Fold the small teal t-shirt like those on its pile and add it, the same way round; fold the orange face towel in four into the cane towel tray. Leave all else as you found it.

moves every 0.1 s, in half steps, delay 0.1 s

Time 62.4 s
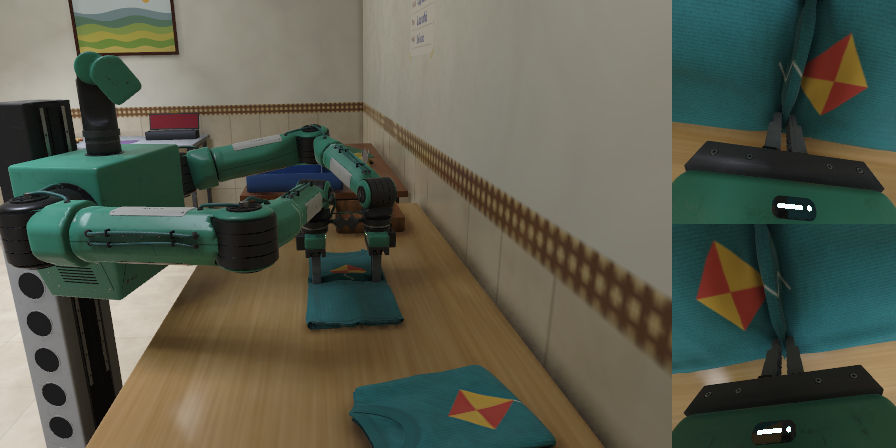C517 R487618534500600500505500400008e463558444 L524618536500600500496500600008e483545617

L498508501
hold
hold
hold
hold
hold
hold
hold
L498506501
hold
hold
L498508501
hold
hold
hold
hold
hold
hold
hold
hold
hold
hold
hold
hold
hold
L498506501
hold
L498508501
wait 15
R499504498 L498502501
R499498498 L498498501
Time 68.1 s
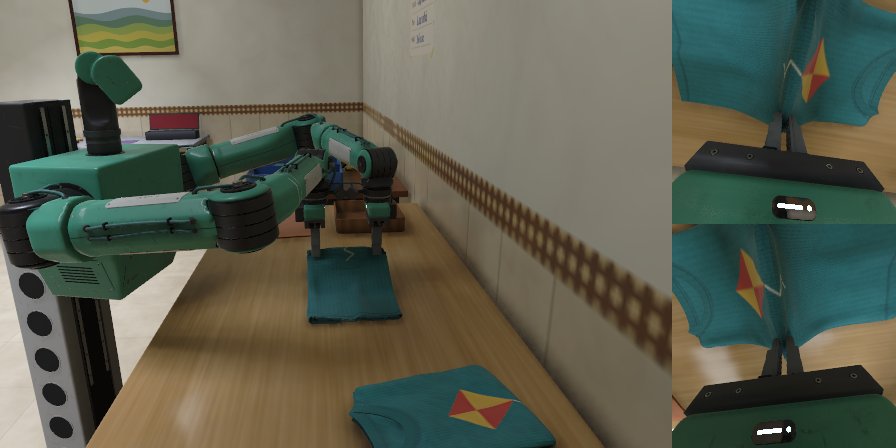C517 R487600534500600500505500400008e463549444 L525599536499600500496500600008e481537618

R497456499e496474502 L499456498502500499500
R497456499 L497456499
R497456499 L497456499
R497456499 L497456499e496482493
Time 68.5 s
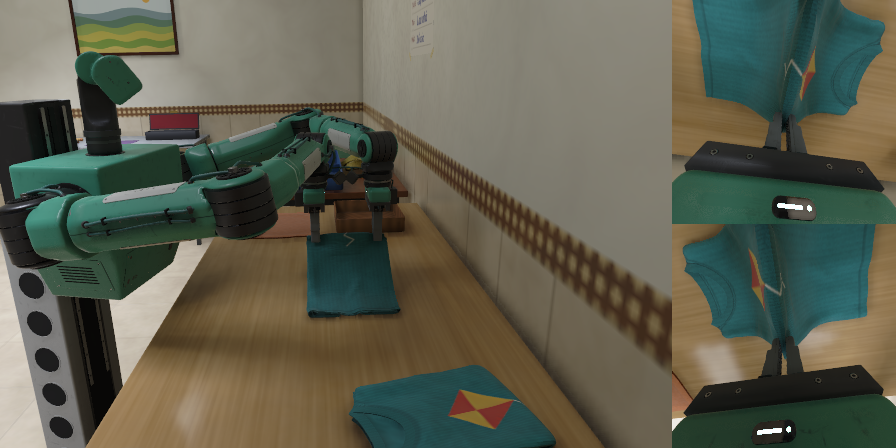C517 R487590534500600500505500400008e462543445 L525590536500600500496500600008e480533617

R499456498 L499456498e495478491
R496456497 L499456498e495480491
R496456497 L499456498
R497456499 L497454499
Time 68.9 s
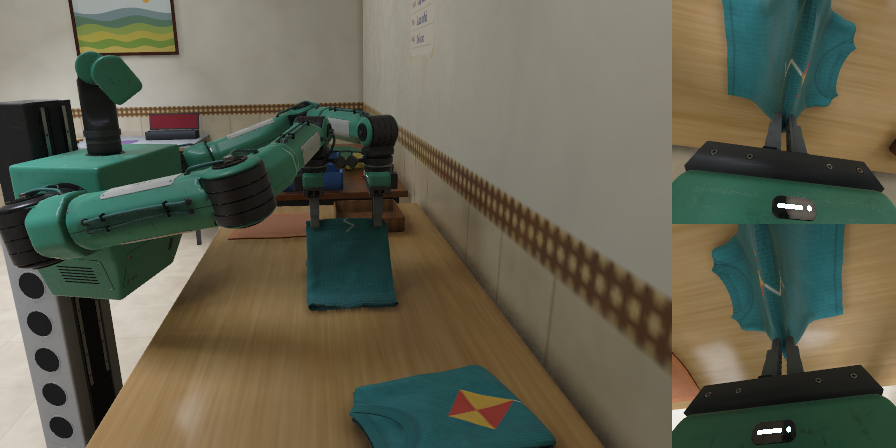C517 R487581534500600500505500400008e461539445 L525581536500600500495500600008e479528616

R497456499 L497456499
R497456499 L497456499
R497456499 L498456496
R497456499 L498456496e495480489
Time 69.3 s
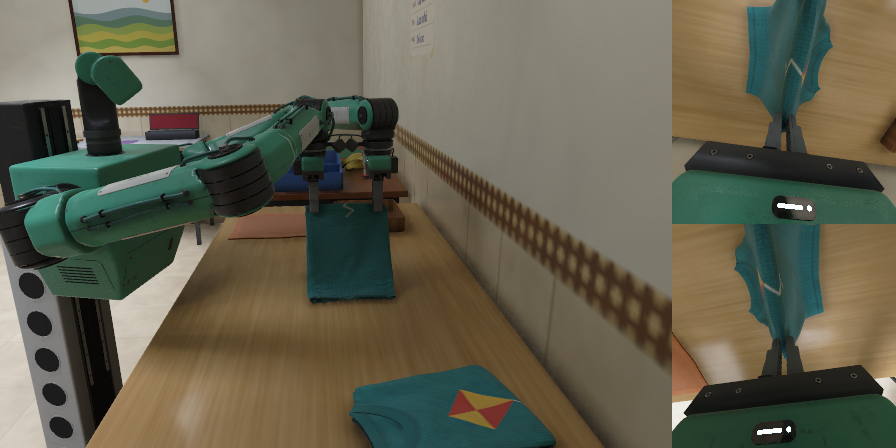C517 R487572534500600500505500400008e460534447 L525572536500600500496500600008e478525615

R499456498e493474504 L497456499
R498456496e487462502 L497454499
R496456497e483454502 L497456499
R497458499e486464503 L499458498
